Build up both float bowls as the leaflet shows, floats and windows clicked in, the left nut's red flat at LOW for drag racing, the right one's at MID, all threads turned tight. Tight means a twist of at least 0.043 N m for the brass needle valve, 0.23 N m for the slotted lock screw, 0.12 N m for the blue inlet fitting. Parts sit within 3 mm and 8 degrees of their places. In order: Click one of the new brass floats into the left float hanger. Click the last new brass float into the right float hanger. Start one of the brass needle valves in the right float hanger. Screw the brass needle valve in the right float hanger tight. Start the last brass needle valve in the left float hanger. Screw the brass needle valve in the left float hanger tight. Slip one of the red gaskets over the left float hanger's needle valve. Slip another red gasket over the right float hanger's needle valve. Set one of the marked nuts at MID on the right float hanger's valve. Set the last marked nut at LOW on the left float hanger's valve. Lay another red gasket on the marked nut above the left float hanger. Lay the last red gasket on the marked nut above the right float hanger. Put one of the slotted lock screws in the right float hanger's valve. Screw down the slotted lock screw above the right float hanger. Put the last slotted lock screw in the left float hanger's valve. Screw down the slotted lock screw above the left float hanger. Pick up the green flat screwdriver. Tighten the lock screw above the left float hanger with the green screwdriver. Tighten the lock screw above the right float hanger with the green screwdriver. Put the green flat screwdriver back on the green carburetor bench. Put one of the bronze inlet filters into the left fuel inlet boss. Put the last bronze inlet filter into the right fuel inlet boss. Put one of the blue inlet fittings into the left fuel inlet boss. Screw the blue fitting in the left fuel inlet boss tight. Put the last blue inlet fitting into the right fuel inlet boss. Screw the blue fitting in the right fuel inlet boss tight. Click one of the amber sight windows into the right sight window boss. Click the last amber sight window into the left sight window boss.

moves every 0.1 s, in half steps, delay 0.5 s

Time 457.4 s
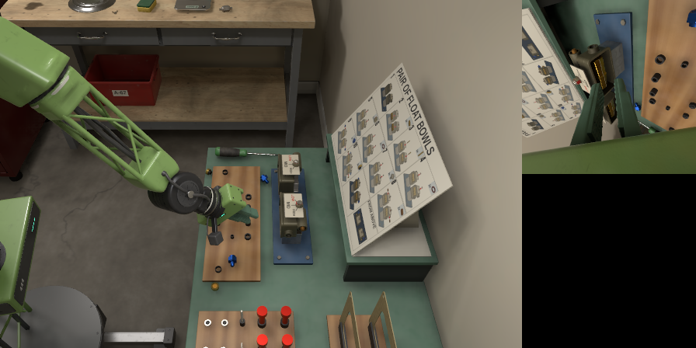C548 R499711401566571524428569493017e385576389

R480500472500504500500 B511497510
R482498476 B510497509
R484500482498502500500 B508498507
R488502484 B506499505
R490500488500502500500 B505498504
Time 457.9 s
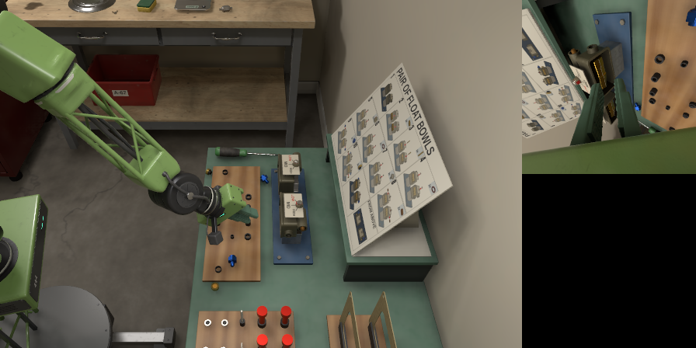C548 R499712401566572524428569494017e389573390

R494500492 B504499503
R496500496
hold
hold
hold
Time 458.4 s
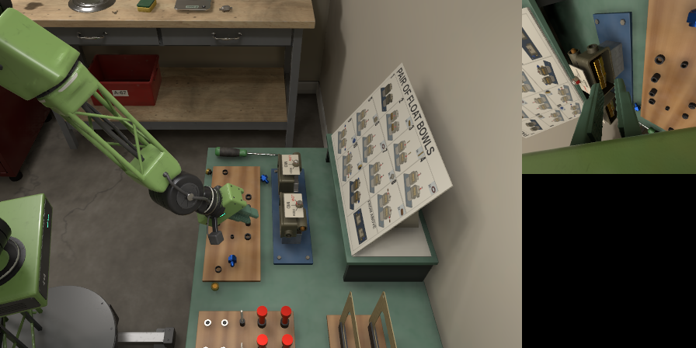C548 R499712401566572524428569492017e391572390

hold
hold
hold
R500502500e506496500
Re514492498
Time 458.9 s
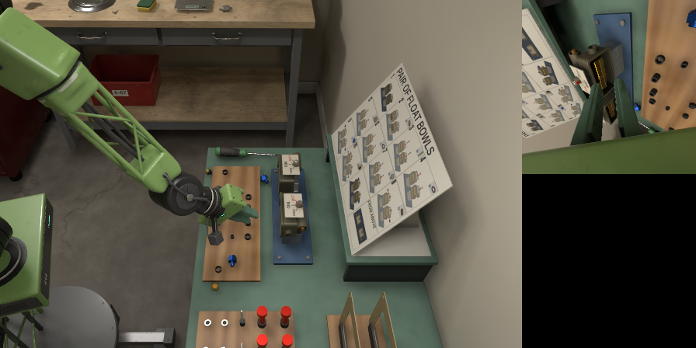C548 R499712401566571524428569493017e391572390

Re518488498
Re522486499
Re526484499
Re532482499
Re534482499
Re536480499
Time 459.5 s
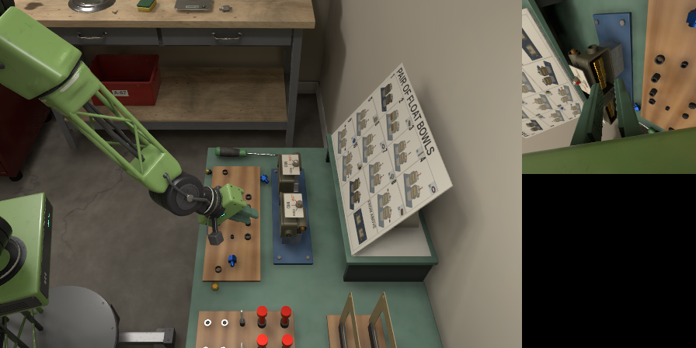C548 R499712401566571524428569493017e393571390

Re538480499
Re538482499
Re538482499
Re538482499
Re536484499
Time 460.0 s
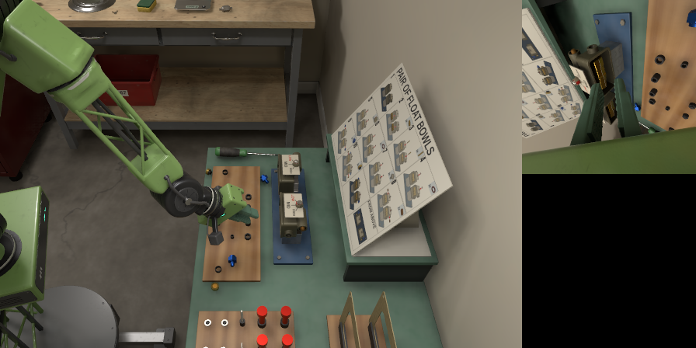C548 R499712401566571524428569493017e400566390

Re532486499
Re526488499
Re522490499
R500498500e516492500
Re510494500
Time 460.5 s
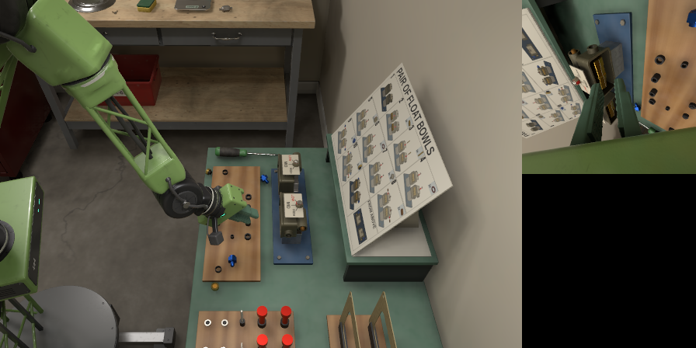C548 R499712401566571524428569493017e410561389

hold
hold
hold
hold
R492510494496502510500
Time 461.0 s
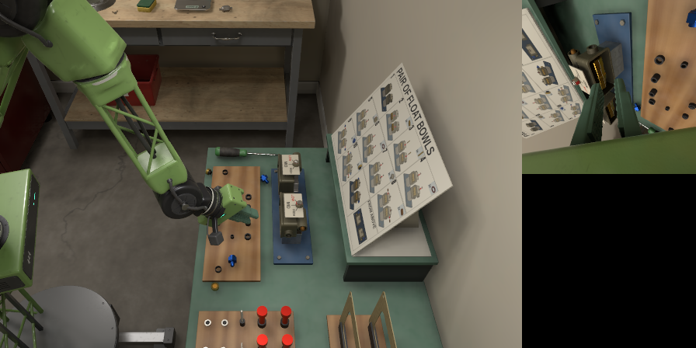C548 R499712401566571524428569493017e418558389

R484522486489504522500
R477534477483508534500
R469542471477512541500
R467544469473512545500
R465546467469512547500
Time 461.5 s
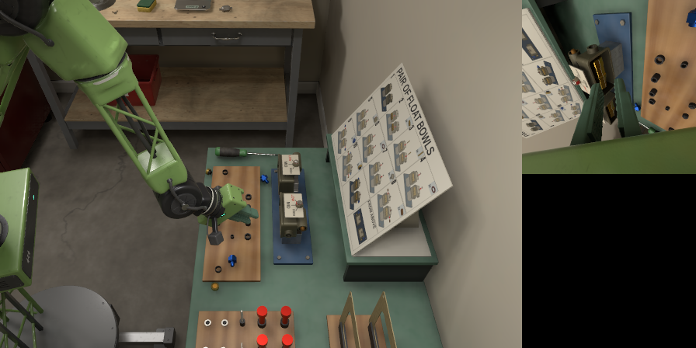C548 R499712401565572523427568493017e418558389

R465546465465514547500
R467542467465514545500
R473544469469512537500
R481546472475510527500
R488542480484506516500
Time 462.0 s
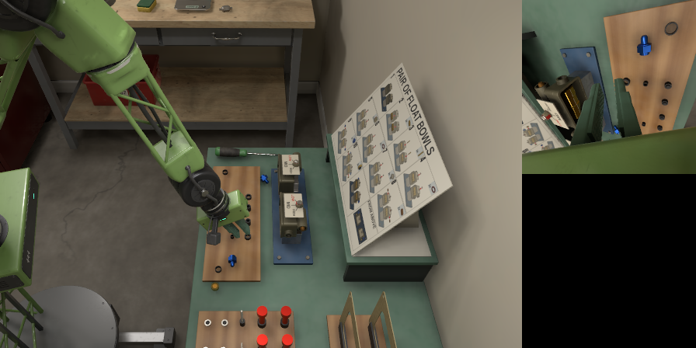C548 R491723394537593502408537490017e419558392

R494530488
R498516494498500502500
hold
hold
hold
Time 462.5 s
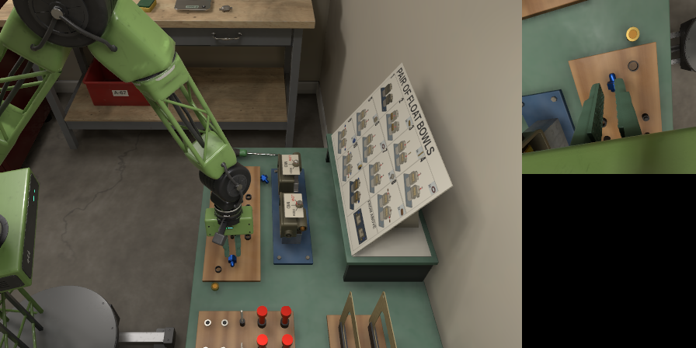C548 R484735386503597474400502495017e432568399

R500514496
R498530494502500500500
R500534492
R500524492
R500514496
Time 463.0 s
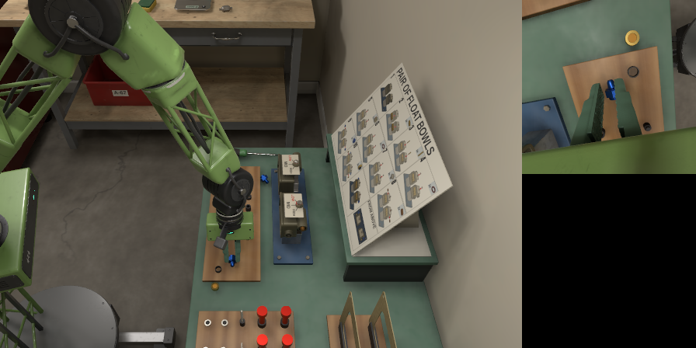C548 R484738384501596473400500496017e436572400

hold
hold
R500500502500500500483
hold
hold
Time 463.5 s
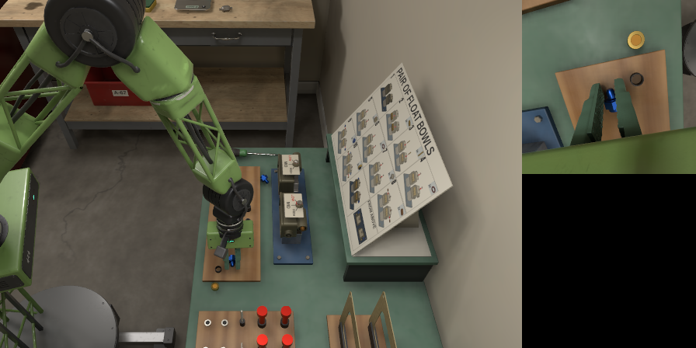C548 R484745383501596474400500496017e440576398

hold
hold
hold
hold
hold
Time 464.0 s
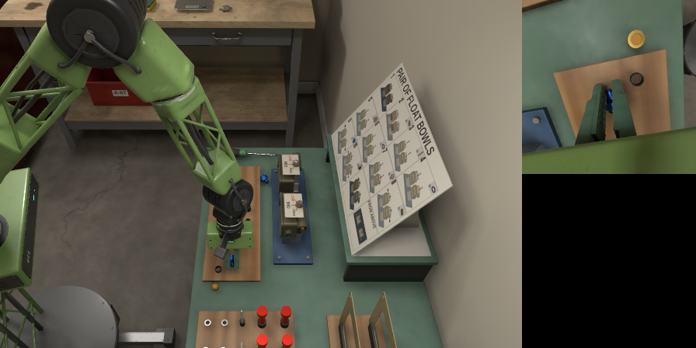C548 R484745383501596474400500496011e440576398

R502478502500496500500
R504458510500490500500
R509462538500468498500
R518480568498444496500
R522486585498432494500
R522484587500430494500
R522484587500430494500
